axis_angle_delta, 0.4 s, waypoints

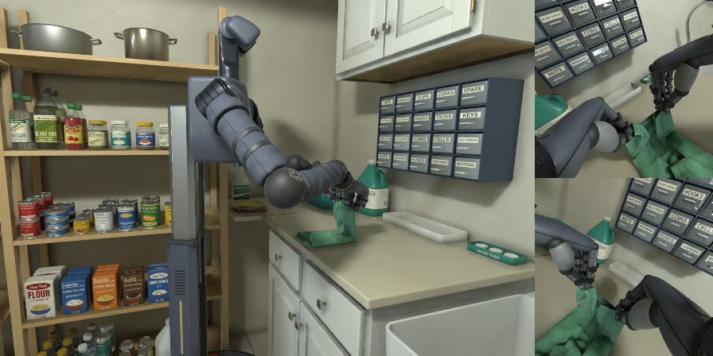R 489 31 1041, 7 40 -91, 74 59 32, 0, tips 14 38 126, 21 49 125, 4 49 127, -12 47 122, -28 49 109. L 450 121 1040, 35 -22 -91, -94 -15 -32, 0, tips 13 -41 125, 21 -47 125, 3 -52 127, -12 -47 122, -28 -49 110. Base. Camera 288 -1078 1286, -9 99 -13, 100 10 1

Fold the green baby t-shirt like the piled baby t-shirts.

right position: -3.9 -1.9 -0.3; rotation: 0.38 -0.93 -0.02 4.5; thumb: 0.1 1.1 -0.3; index: -0.1 -0.7 -0.2; middle: 0.1 -0.5 -0.2; ring: 0.0 0.0 0.0; little: 0.0 0.0 0.0
left position: -3.9 -1.9 -0.3; rotation: 0.42 -0.91 0.01 4.9; thumb: 0.2 -0.8 -0.2; index: -0.1 0.5 -0.2; middle: 0.1 0.4 -0.2; ring: 0.0 0.0 0.0; little: 0.0 0.0 0.0
base: 0.0 0.0 0.0
